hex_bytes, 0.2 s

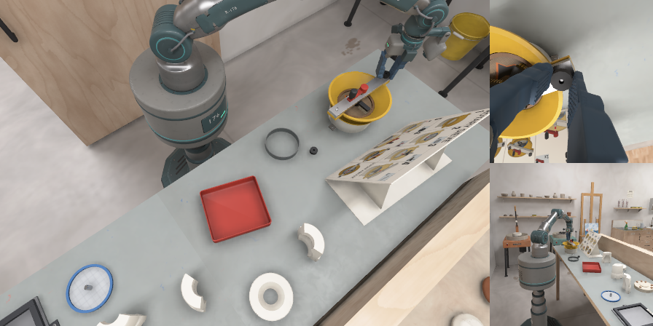R 504 781 735, 0 100 0, 100 0 -1, 26. Base. Camera 928, 0 90 45, 100 0 0

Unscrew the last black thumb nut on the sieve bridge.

8467EE7FF804809249FEB800800800
